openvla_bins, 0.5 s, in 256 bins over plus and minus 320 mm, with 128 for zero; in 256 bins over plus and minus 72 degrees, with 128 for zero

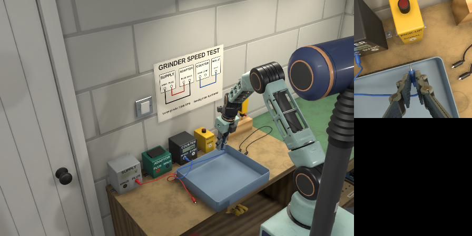R 213 134 1671, -11 75 65, 81 -32 50, 12. Base. Camera 1045, -5 -87 -49

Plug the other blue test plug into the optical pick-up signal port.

127 129 131 128 128 128 0 128 128 128
